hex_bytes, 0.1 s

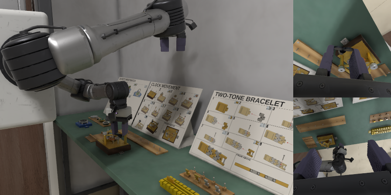R 109 -27 1021, 0 100 0, 54 0 -84, 94. L -116 309 951, 2 100 4, -95 0 31, 33. Base. Camera 424, 0 17 98, 100 2 0

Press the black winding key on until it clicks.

80080080080080080000078D8757CC81B8E86B3FEB800800800
